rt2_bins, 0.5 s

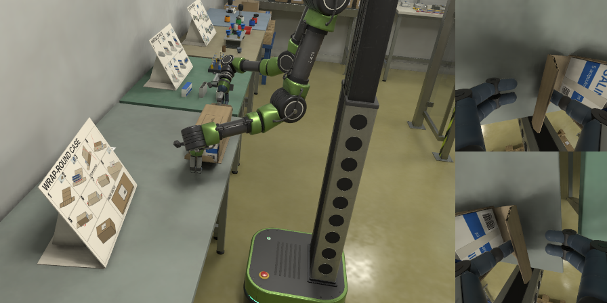R 463 -259 45, 2 34 -94, -7 -94 -35, 40, tips 0 -29 130, 12 28 131, -12 28 131. L 458 263 44, 3 -34 -94, 9 -93 34, 40, tips 0 29 130, 12 -28 131, -12 -28 131. Base. Camera 163 1673 908, 11 -87 -49, -98 -16 6

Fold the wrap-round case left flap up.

0 128 132 108 101 130 128 174 128 128 128 128 128 128 128 128 128 127 124 108 156 130 128 174 128 128 128 128 128 128 128 128 128 128 128 128
